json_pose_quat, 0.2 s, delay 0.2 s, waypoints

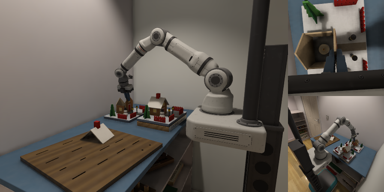R 694 -173 128, -1 -37 -93, -100 3 0, 3. Base. Camera -17 958 387, 45 -88 -17, -89 -45 0
{"arm": {"position": [0.694, -0.173, 0.128], "rotation": [0.136, 0.683, -0.705, 0.133], "gripper": 0.003}, "base": [0.000, 0.000, 0.000]}

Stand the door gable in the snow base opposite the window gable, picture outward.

{"arm": {"position": [0.698, -0.174, 0.119], "gripper": 0.000}}
